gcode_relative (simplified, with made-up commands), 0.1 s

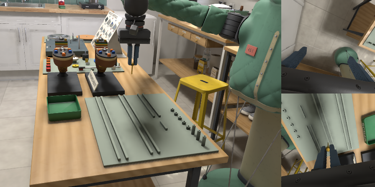R 706 -101 1019, 0 0 -100, 97 -24 0, 10. L 564 563 1155, 0 0 -100, 0 -100 0, 110. Base. Camera 1142 788 1306, -44 -81 -39, -89 45 7

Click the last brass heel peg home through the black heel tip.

T1 G91 G1 X10.6 Y-23.7 Z7.4 A0.0 B0.0 C0.0 S0.0
